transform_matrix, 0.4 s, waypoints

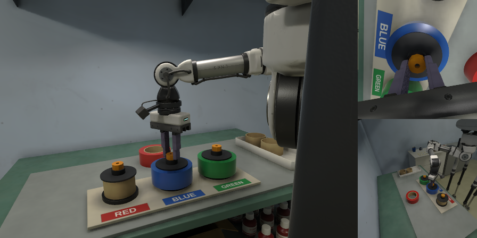R 648 12 911, 0 -1 -100, 91 42 0, 27. Base. Camera 87 255 1140, 88 -42 -21, -44 -90 -4
matrix: -0.424 0.906 0.002 0.648 0.906 0.424 -0.006 0.012 -0.007 -0.001 -1.000 0.911; gripper: 0.027
base: 0.000 0.000 0.000

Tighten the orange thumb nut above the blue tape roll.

matrix: -0.405 0.915 0.002 0.648 0.915 0.405 -0.006 0.013 -0.007 -0.001 -1.000 0.911; gripper: 0.044
